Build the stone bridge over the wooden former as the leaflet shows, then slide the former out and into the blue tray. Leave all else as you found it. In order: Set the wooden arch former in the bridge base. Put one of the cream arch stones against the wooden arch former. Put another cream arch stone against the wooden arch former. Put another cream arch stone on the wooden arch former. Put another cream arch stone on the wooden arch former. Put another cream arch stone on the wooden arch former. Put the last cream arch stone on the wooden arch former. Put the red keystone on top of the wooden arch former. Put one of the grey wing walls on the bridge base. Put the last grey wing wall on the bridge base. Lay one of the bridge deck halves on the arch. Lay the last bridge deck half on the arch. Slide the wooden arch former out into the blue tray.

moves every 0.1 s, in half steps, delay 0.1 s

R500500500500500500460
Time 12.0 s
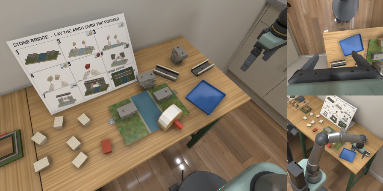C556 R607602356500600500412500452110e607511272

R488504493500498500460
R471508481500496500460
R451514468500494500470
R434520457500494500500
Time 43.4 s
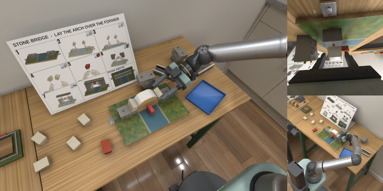C556 R519633344427554459549500413062e637564332

R459444488511492488500
R431468478512492485500
R412492471512492485500
R406506468511492488500
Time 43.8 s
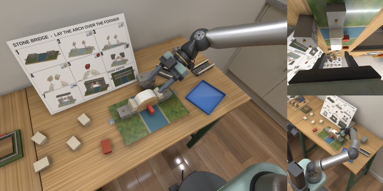C556 R508620341436566461554503416062e620550328

R406518468511490488500
R406524465512490485500
R406526465512492485500
R407526467513492487500
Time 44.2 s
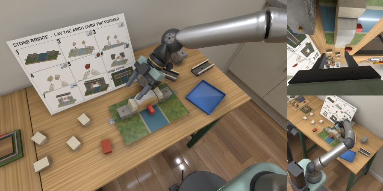C556 R487625334446575462561503421062e596549327

R407528467511490488500
R407528467510490486500
R407528467512492485500
R407528467512492485500
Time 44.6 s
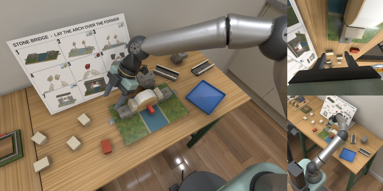C556 R467631327457583465567503426062e571554322

R413532468510490486500
R421532470508490487500
R440532477510492489500
R459530484508494490500
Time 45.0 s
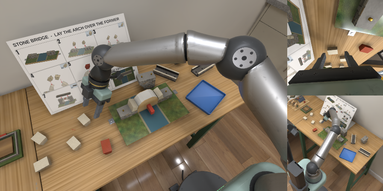C556 R448638319469590468573500431062e550565314

R481518493
hold
hold
hold
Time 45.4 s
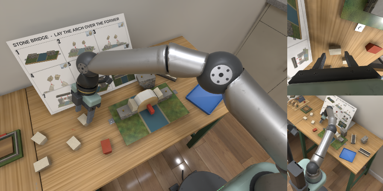C556 R445641318473591470574500433062e546568312

R498516497
R494530494
R494534494
R497526495
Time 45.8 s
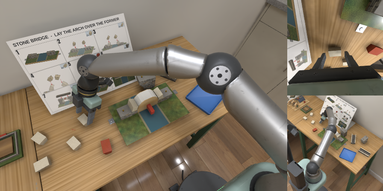C556 R444644318473591470574500433062e545569312

R498518497
R496512498
hold
R500502500
